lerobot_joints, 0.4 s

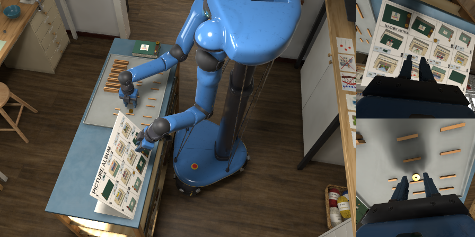R joints -36 22 74 1 -96 -47, 476 82 59, 0 2 -100, -99 11 0, 40. L joints 49 -6 133 23 -106 -39, 371 423 210, 50 0 -87, 0 100 0, 22. Torso joints 802. Base. Camera 155 1089 1510, 3 -54 -84, -100 -6 1
{"right_j1.pos": -36.5, "right_j2.pos": 22.4, "right_j3.pos": 73.9, "right_j4.pos": 0.8, "right_j5.pos": -95.6, "right_j6.pos": -47.3, "right_grip.pos": 43, "left_j1.pos": 49.0, "left_j2.pos": -6.0, "left_j3.pos": 133.2, "left_j4.pos": 23.0, "left_j5.pos": -105.5, "left_j6.pos": -38.7, "left_grip.pos": 23, "t1.pos": 801.6, "forward.pos": 0.0, "left.pos": 0.0, "turn_left.pos": 0.0}

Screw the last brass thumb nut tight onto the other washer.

{"right_j1.pos": -37.3, "right_j2.pos": 23.9, "right_j3.pos": 69.6, "right_j4.pos": 0.0, "right_j5.pos": -93.6, "right_j6.pos": -51.6, "right_grip.pos": 43, "left_j1.pos": 49.0, "left_j2.pos": -6.0, "left_j3.pos": 133.3, "left_j4.pos": 23.0, "left_j5.pos": -105.5, "left_j6.pos": -38.7, "left_grip.pos": 23, "t1.pos": 801.6, "forward.pos": 0.0, "left.pos": 0.0, "turn_left.pos": 0.0}
